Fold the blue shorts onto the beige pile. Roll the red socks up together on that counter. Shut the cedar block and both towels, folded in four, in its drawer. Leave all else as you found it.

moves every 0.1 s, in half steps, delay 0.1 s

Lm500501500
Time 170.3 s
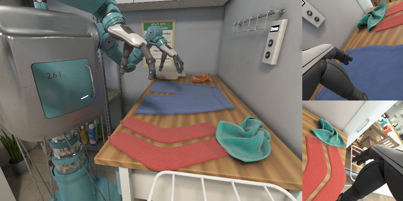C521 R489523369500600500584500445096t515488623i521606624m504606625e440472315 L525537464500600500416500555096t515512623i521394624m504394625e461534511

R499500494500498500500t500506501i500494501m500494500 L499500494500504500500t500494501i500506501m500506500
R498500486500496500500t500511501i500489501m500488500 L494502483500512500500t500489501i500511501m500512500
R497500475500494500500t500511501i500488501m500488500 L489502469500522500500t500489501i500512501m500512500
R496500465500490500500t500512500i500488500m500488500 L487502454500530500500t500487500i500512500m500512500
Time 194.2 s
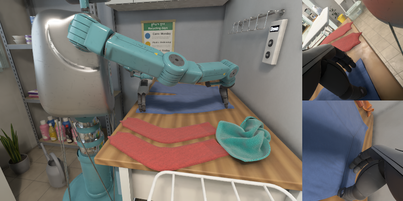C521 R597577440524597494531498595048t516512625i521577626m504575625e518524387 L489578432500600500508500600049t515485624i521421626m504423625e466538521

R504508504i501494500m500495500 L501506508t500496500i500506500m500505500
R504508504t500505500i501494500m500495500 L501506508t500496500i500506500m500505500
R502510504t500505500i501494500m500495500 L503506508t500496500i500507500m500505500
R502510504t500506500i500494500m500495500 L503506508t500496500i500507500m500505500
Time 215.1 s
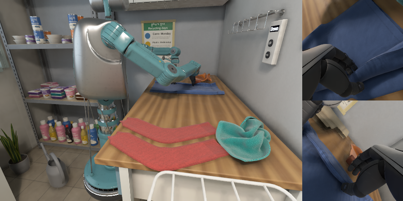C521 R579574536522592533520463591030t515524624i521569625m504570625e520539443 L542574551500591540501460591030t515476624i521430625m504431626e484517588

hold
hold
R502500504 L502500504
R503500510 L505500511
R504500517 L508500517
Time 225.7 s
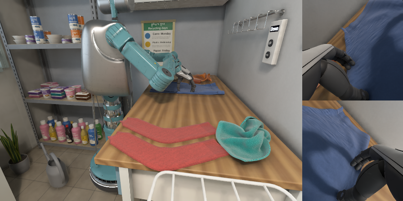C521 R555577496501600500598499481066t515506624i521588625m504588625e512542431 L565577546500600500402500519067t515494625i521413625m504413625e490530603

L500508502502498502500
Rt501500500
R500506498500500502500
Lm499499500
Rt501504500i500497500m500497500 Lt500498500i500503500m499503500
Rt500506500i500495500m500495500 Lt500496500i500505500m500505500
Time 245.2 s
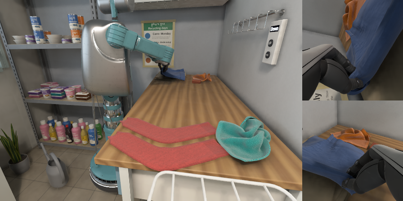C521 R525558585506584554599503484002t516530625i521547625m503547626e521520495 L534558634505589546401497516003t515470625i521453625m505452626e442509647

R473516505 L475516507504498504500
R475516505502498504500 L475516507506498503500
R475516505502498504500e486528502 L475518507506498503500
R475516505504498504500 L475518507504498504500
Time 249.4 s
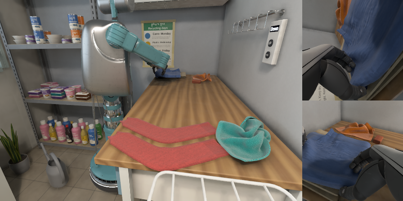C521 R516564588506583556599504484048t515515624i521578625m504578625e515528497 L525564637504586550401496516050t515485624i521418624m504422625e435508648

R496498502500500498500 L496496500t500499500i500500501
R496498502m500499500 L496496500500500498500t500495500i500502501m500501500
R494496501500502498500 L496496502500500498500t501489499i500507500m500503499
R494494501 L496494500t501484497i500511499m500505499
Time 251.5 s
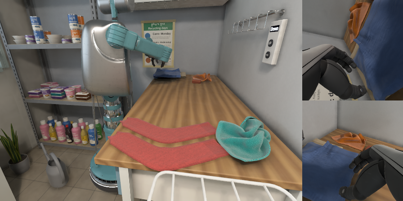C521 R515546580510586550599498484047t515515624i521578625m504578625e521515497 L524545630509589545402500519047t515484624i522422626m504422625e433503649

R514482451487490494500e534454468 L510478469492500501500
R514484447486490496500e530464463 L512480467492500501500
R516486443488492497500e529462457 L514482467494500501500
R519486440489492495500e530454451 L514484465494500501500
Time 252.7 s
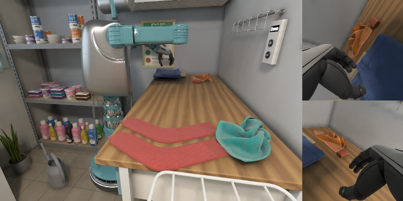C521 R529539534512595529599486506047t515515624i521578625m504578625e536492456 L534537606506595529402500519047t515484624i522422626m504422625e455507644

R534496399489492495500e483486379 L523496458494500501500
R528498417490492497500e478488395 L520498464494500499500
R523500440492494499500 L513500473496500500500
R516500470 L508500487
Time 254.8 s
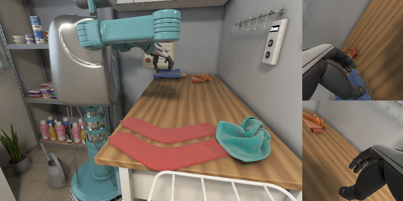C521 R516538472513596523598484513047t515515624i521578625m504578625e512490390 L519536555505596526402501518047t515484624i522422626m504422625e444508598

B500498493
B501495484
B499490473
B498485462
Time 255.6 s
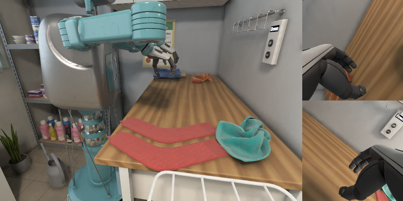C521 R516538437518596519598484492047t515515624i521578625m504578625e494490358 L536536518511597524408500539047t515484624i522422626m504422625e471508576

B495473428
B495472425
B495471424
B495471423
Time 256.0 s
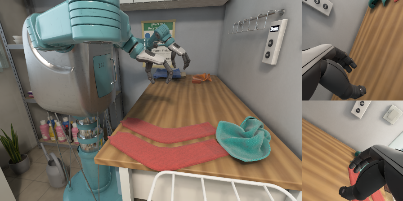C521 R504539396522596514593484466047t515515624i521578625m504578625e466490328 L544536469516597520421500562047t515484624i522422626m504422625e495508546

B495471424
B495472427
B495474432
B496476437
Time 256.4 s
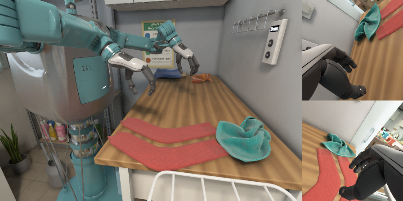C521 R488539368525596510584484448047t515515624i521578625m504578625e433490307 L542536431520597517435500576047t515484624i522422626m504422625e510508512

B497478443
B497481451
B497485460
B498489470
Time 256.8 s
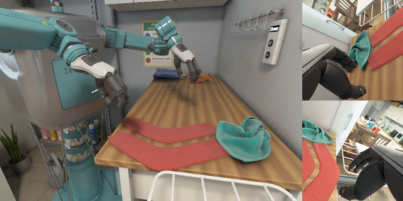C521 R471539348526596506575484436047t515515624i521578625m504578625e407490296 L535536402523596514448500585047t515484624i522422626m504422625e516508486

B499492480
B500496490
hold
hold
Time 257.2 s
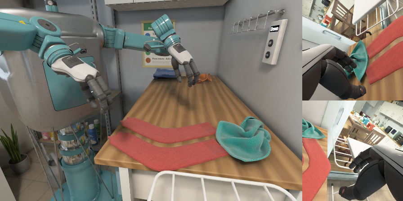C521 R467539343526596505572484433047t515515624i521578625m504578625e401490294 L532536395523596512451500587047t515484624i522422626m504422625e517508480

hold
hold
Rt500499500i500501500m500501500
R502502504498492500500t500496500i500504500m500504500 L501504494t500505500i500496499m500496500
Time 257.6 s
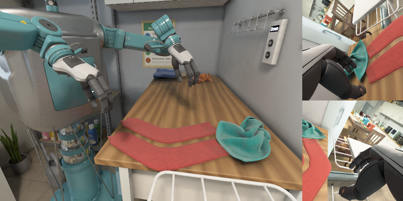C521 R467539344526596504572484433047t515515624i521578625m504578625e401490294 L532536395523597512451500587047t515484624i522422626m504422625e517508480

R503506506498484502500 L503508488500502502500
R505512509498476504500 L504512478498504504500t500504500i500497500
R509514513496470504500 L505514472497504506500
R508514515496466502500 L505516470497504506500
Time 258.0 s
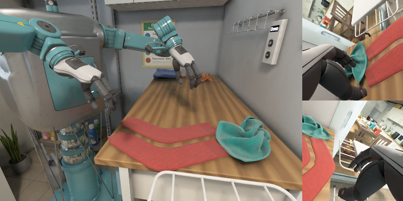C521 R468541346523597506585483449055t515512624i521582625m504581625e399491293 L533539390520597511453500588055t515488624i522418625m504419625e518509477

R508514515496466502500 L505516470498504504500
R507514513496466504500 L505514470498506504500
R508514515496466504500e488494497 L505514470497506506500
R508514515496466504500 L505516470499504506500
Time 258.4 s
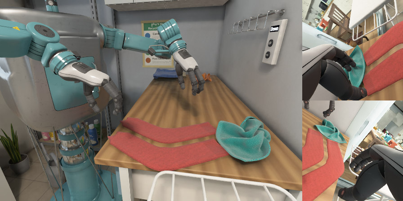C521 R470544349519598508594484470055t515512624i521582625m504581625e395491292 L534542384517598509456500590055t515488624i522418626m504419625e518511473

R508514515496466504500 L505516470498504504500
R509514513496466504500 L505516470498504504500
R508514515496464504500 L505516470498504504500
R508514515496464502500 L505516470497504506500
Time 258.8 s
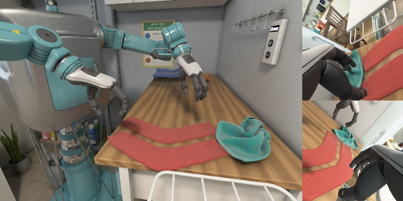C521 R471547352514599508599486495055t515512624i521582625m504581625e395491292 L535545378514599507459499591055t515488624i522418626m504419625e518513467

R508514515496466502500 L505516470497506506500
R508514515496466504500e513484506 L505516470498506504500
R508514515494466503500 L505516472498504504500
R508514515494466503500 L505516472497504506500
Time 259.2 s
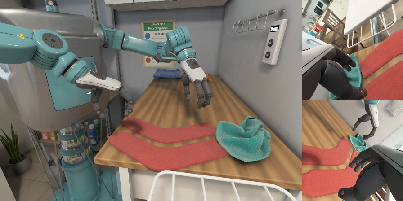C521 R473550356510599507596489525055t515512624i521582625m504581625e397488293 L537549371510599505463499593055t515488624i522418626m504419625e518515462

R506514515496466504500 L505516470497504506500
R508514515496466504500 L505516470498504504500
R508514515496466504500 L505516470498504504500
R508514515496466504500 L507516471498506504500
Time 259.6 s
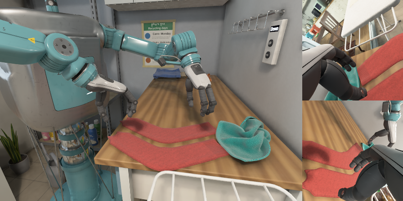C521 R474553359506600506589492546055t515512624i521582625m504581625e402485295 L538552365507600503465499594055t515488624i522418626m504419625e517517457

R508514515494466503500e536470520 L505516470497506506500
R508514515494466503500e536474520 L505516470497504506500
R508514515496466504500 L505514470498504504500
R508514515496464504500 L505514470498504504500
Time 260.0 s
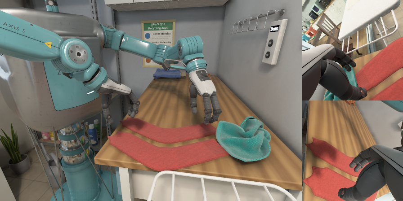C521 R476556362502600503575496566055t515512624i521582625m504581625e409480299 L539556359503600501469500595055t515488624i522418626m504419625e516518451

R508512515496466504500 L505514470498504504500
R506512515496472502500 L505512476498504504500
R503508510496480502500 L504510484
R502504504498488502500 L503504492
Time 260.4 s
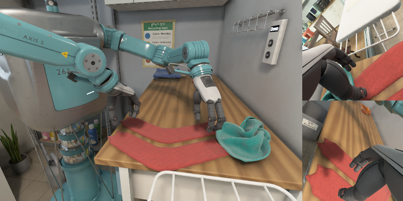C521 R477558365500600500559500581055t515512624i521582625m504581625e414484301 L540558353501600500472500596055t515488624i522418626m504419625e515518446

L500502496500500500500
hold
hold
R500514498t500504500i500497500m500497500 L500512498t500496500i500503500m500503500
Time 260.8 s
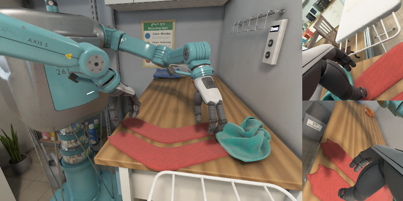C521 R477559365500600500558500582055t515512624i521582625m504581625e414485301 L540559353500600500472500596055t515488624i522418626m504419625e514518445

R500528496t500505500i500498500m500499500e506510503 L500528496t500494500i500505500m500505500
R501542494t501516498i500490499m500495499e504518500 L501544492
R503550492500502498500t500503500i500496500m500497500e508526503 L503550492500500502500t500496500m500501500
R503550494t501511499i500492499m500495499e508526503 L501548494t501486498i499509498m500504499
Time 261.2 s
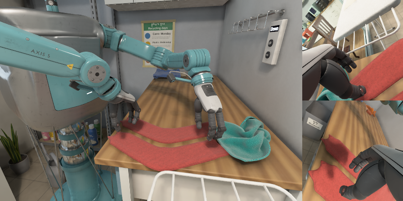C521 R478567364500600500558500581039t516522623i521575625m504577625e415489301 L540567352500600500472500596045t515483624i522423626m504423625e513521443

R500540498t499495502i500502501m500499501 L500542496t500498500i500503500m500501500
R500532500t500496501 L500534498t501490499i499508499m500505500
R500528500 L500528500t500506501i500496501m500499501
R500520498t500497500 L500520500
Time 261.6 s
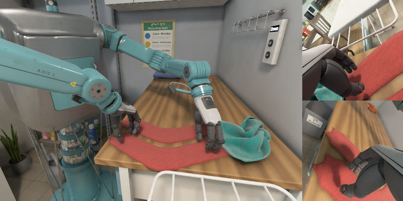C521 R478574363500600500559500581043t515518625i521576626m504576626e416493302 L540574351500600500472500596032t516475624i521429625m504426625e511525442

R500512500 L500512500m500498500
R500506500 L500504500
R500502500 L500502500
hold
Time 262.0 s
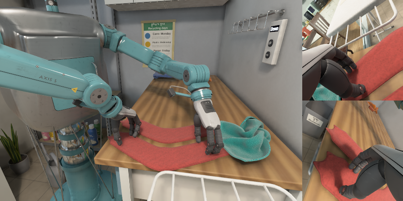C521 R478576363500600500559500581044t515517625i521577626m504577626e417495302 L540576351500600500472500596042t515481624i521424626m504424625e510525442

Lt500501500
hold
R500502500 L500502500
R500504500 L500504500
R500506500 L500506500
R500506500 L500506500
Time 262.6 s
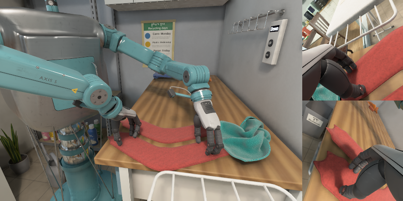C521 R478577363500600500559500581044t515517625i521577626m504577626e417495302 L540577351500600500472500596043t515482624i521424626m504424625e510526442

R500506500 L500506500
R500504500 L500504500
R500504500
L500502500
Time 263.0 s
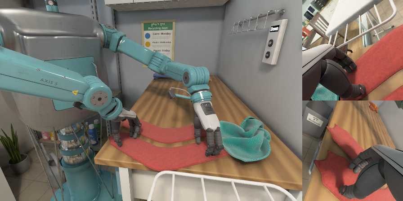C521 R478578363501600500559500581044t515517625i521577626m504576625e417496302 L540578351500600500472500596043t515482624i521424626m504424625e510526442

hold
Rm500501500
hold
Rt500503500i500496500m500497500 Lt500497500i500503500m500502500
Rt500506500i500494500m500495500 L500502500t500495500i500505500m500505500
R500504500m500495500 L500504500t500495500i500505500
Rt500505500i500494500m500495500 L500506500t500495500i500506500m500505500
Rt500505500i500494500m500495500 Lt500496500i500506500m500504500
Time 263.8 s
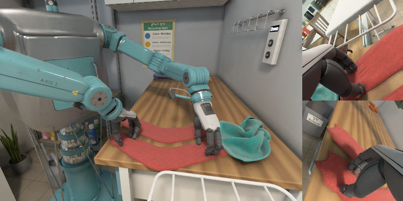C521 R478578363501600500559500581035t515522625i521572626m504572625e417496302 L540578351500600500472500596034t515478624i521428626m504429625e510526442

Ri500494500m500495500 Lt500496500i500506500m500504500
R498506498t500505500i500494500m500495500 Lt500495500i500506500m500504500
Rt500505500i500494500m500495500 Lt500495500i500506500m500504500
Rt500506500i500493500m500495500 L502508502t500495500i500506500m500504501
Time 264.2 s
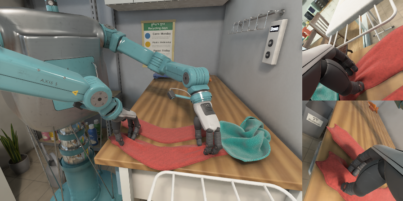C521 R478578363501600500559499581025t515526625i521565626m504566625e417496302 L540578351500600499472500596024t516473625i521435626m504433625e510526442

R500506500t500506500i500493500m500495500 Lt500495500i500506500m500504501
Rt500506500i500493500m500495500 Lt499495500i500507500m500505500
Rt500506500i500493500m500495500 L500506502t499495500i500507500m500506500
R498504498t500506500i500493500m500495500 Lt500495500i500507500m500506500
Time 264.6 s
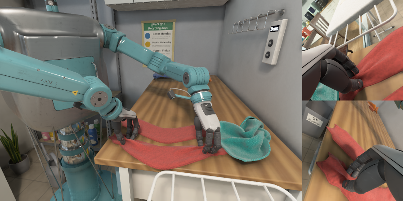C521 R478578363501600500559499581012t515532625i521558626m504560625e417496302 L540578351500600499472501596013t515468625i521441626m504439625e510526442

Rt500506500i500492499m500495500 Lt500494500i500508499m500505500
Rt500507500i500492498m500495500 Lt500494500i500508499m500506500
R500506498t500507500i500493498m500494500 Lt500493499i500508498m500506499
Rt500508499m500494499 Lt500497499m500506499
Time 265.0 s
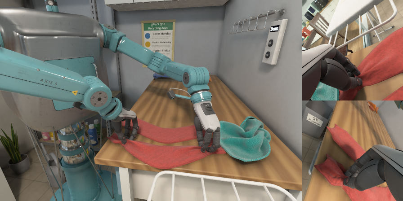C521 R478577363501600500559500581001t515537626i521551626m504555626e417496302 L540577351500600500472500596004t515465626i521448626m504445626e510526442

Rt500503499m500494500 Li500503499m500506499
R500506500t500506498i499497499m500499499 Lm500506499
Rt501519493i498488495m500495497 Lm500506500
R500504498t503533486i497480491m501491495 Lt501482494i499510496m500504497
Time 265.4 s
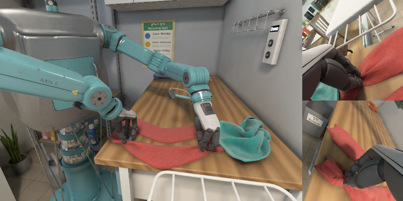C521 R478577363500600500559500581000t515537626i522551626m504551626e417496302 L540578351500600500472500596002t515467626i521450625m504450626e510526442

Rt505541479i496474486m501488493 Lt503468487i497518491m501508494
Lt505458479i496525486m501511492
R500506500 Li496524487
hold
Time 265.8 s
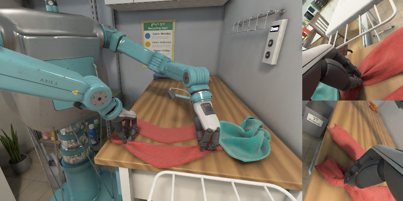C521 R478578363501600500559500581000t515539625i522549625m506550625e417496302 L540578351500600500472500596000t516465625i522451625m506450625e510526442

Lm499511494
L502508500
hold
Lt504460480
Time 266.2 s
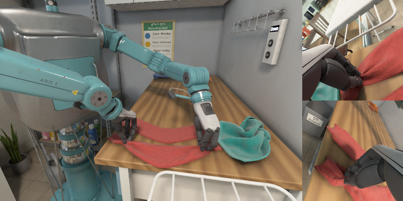C521 R478578363501600500559500581000t515539625i522549625m506550625e417496302 L540578351500600500472500596000t516465625i521451625m508450625e510526442

hold
hold
L502506502
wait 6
L500508500
hold
hold
hold
R500498500 L500500502
R500490500 L500490502
R500478500 L500480500
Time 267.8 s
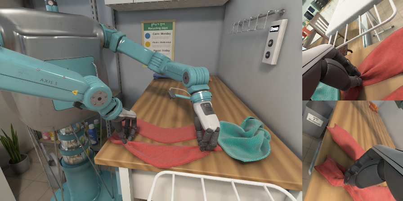C521 R478577363500600500559500581000t515539625i522549625m506550625e417495302 L540577351500600500472500596000t516465625i521451625m508450625e510526442

R498470500 L498470500
R498468502 L498466504
R499470506 L499468508
R500474516 L498474514
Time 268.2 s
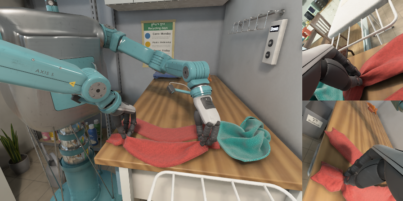C521 R478571363501600500559500581000t515539625i522549625m506550625e415492301 L540571352500600500472500596000t516465625i521451625m508450625e512524444

R502476522 L500478522
R502482522 L502482522
R502486518 L502488518
L499494510
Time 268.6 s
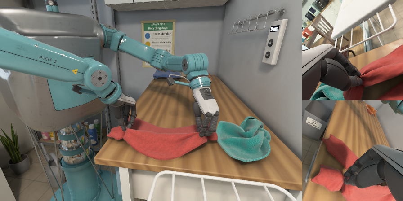C521 R478566368500600500559500581000t515539625i522549625m506550625e417489303 L540567356500600500471500596000t516465625i521451625m508450625e513523448

R502498504
Re504494502
hold
hold
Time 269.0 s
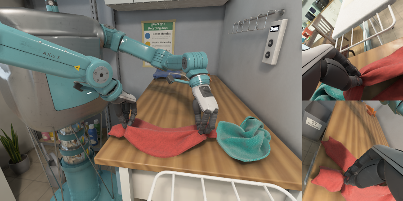C521 R478566369500600500559500581000t515539625i522549625m506550625e418488303 L539566357500600500472500596000t516465625i521451625m508450625e514523449

hold
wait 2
R500500500 L500500500
R501494508 L503494506
R502488516 L506486517
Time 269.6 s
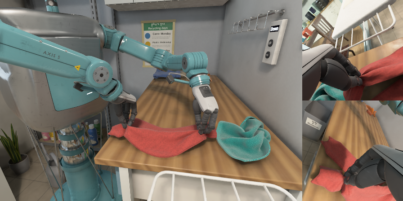C521 R478566369500600500559500581000t515539625i522549625m506550625e418487303 L539566357500600500472500596000t516465625i521451625m508450625e514523449

R507482529 L509480529
R508482539 L510480537
R509486543 L511486542
R511492544 L511494544
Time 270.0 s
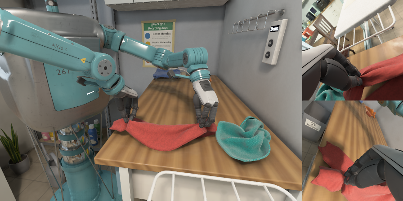C521 R479562375500600500559500581000t515539625i522549625m506550625e423485307 L541562363500600500472500596000t516465625i521451625m508450625e515522456

R511500548e535492532 L513502546
R511508549e536492536 L513506550
R513512548 L513510550
R511514544 L511516544
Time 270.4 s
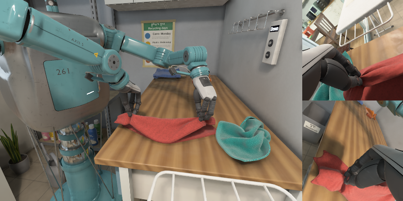C521 R482563385500600500559500581000t515539625i522549625m506550625e430483314 L544562374500600500472500596000t516465625i521451625m508450625e515521466

R506518533 L509520531
R506522521e513528510 L506522521
R503528512e508542503 L504526515
R503532510e506540503 L503532508
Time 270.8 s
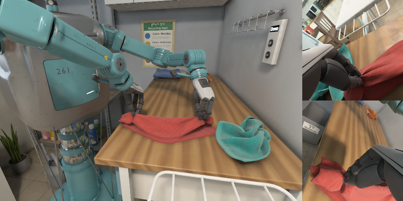C521 R483567392500600500559500581000t515539625i522549625m506550625e434489317 L545567380500600500472500596000t516465625i521451625m508450625e514523470

R503532506 L501532506
R500528504 L500528504
R500524500 L500524500
R500520498 L500520498
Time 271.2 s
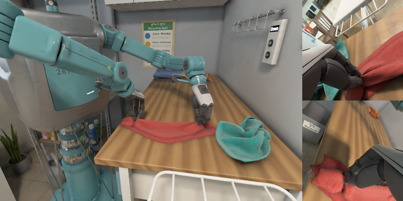C521 R483573393500600500558500581000t515539625i522549625m506550625e434494318 L546573381500600500472500596000t516465625i521451625m508450625e513526471

R500514498 L500514498
R500510500 L500510500
hold
hold
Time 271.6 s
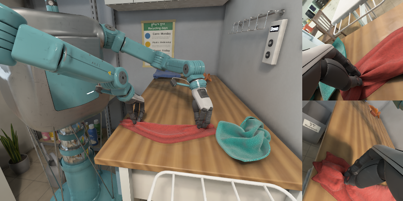C521 R483576393500600500559500581000t515539625i522549625m506550625e435496319 L546576381500600500472500596000t516465625i521451625m508450625e513527470

hold
R500498498t504534483i497480490m499492495 Lt504465483i497521489m497509494
Rt502512494i499502500m499507499 Lt501485494i499502498m497496499
R500498500t500484499i500522501m499520501 Lt500510499i500478502m498481501
Rt500474500i500528500m498524501 Lt500521500i500473500m499472501
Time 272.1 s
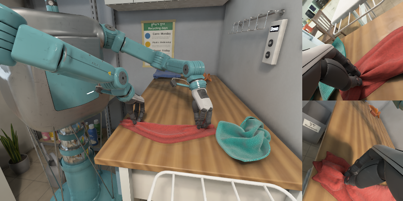C521 R483576393500600500559500581000t514541624i521552626m506553624e434496318 L546576381500600500472500596001t515464624i521448626m505447625e513527470

Rt501468500i499528498m498520500 Lt500527500i499475499m499475500
Rt500482500i499515499m499514500 Lt500516500i500485498m499486499
Rt500494500 Li500494499
Ri501500500 Lt500499500
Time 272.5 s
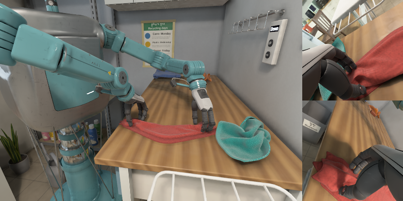C521 R483576393500600500559500581051t515513624i521581625m504578625e434496318 L546576381500600500472500596050t515486624i521422625m504421625e513527470

Rt500501500i500499500 Lt500499500m500501500
Ri500499500
hold
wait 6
R500486500 L500484498
